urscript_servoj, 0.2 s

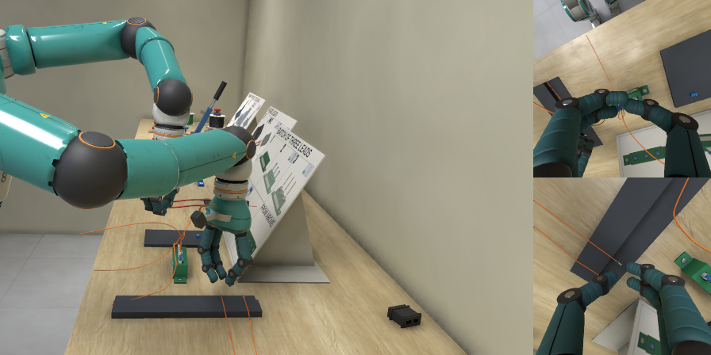R joints 78 41 -56 80 72 -93 -80, 549 -142 49, 0 -1 -100, -65 76 0, 11, tips 0 -15 145, 12 14 147, -12 14 147. L joints 115 41 -99 100 105 -67 -39, 432 23 111, -7 -2 -100, 44 90 -5, 1, tips 0 11 129, 12 -1 128, -12 -13 131. Torso joints 451. Base. Camera 420 -1020 435, 21 95 -22, 98 -19 9
servoj([1.3645, 0.7156, -0.9842, 1.3950, 1.2484, -1.6194, -1.3913]) # right
rq_move(232) # right
set_thumb([0.000, -0.015, 0.145]) # right
set_index([0.012, 0.014, 0.147]) # right
set_middle([-0.012, 0.014, 0.147]) # right
servoj([2.0005, 0.7104, -1.7192, 1.7428, 1.8330, -1.1709, -0.6739]) # left
rq_move(253) # left
set_thumb([0.000, 0.011, 0.129]) # left
set_index([0.012, -0.001, 0.128]) # left
set_middle([-0.012, -0.013, 0.131]) # left
set_torso([0.451])
set_base([0.000, 0.000, 0.0000])

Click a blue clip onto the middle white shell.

rq_move(233) # right
set_middle([-0.012, 0.013, 0.147]) # right
servoj([1.9953, 0.7344, -1.7214, 1.7649, 1.8268, -1.1707, -0.6768]) # left
rq_move(255) # left
set_thumb([0.000, 0.005, 0.125]) # left
set_middle([-0.012, -0.004, 0.127]) # left
